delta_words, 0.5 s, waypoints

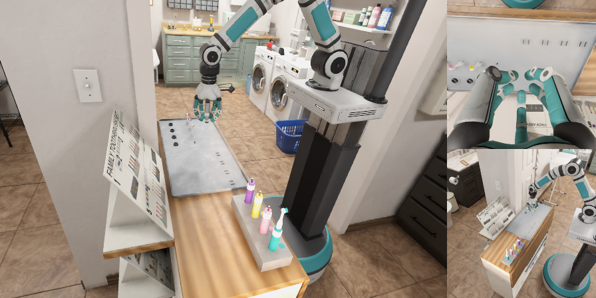R -29 447 953, 1 100 0, -57 0 -82, 30, tips 0 -23 146, 22 -7 147, 13 18 146, -14 19 146, -22 -7 147. Base. Camera 632, 5 53 85, 100 -9 0

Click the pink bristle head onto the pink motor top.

R left 77 down 51 away 180 cw 1 open 1t500499501i500500500m500500500r500500501l500500500 B500500500
